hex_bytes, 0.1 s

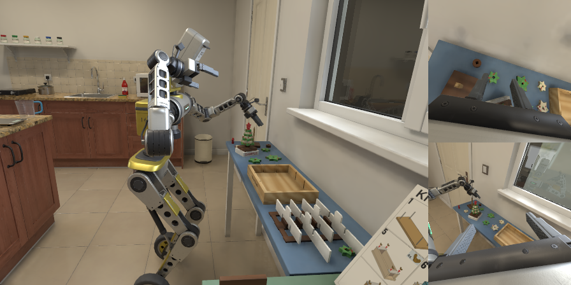R -34 41 1020, 75 29 59, 66 -42 -63, 110. L 303 327 1564, 64 75 -17, 5 -27 -96, 48. Base. Camera 1276, 1 28 96, 100 -3 0

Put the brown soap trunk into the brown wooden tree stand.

8008008008008008000008027B388B8BD7EC78F90B800800800
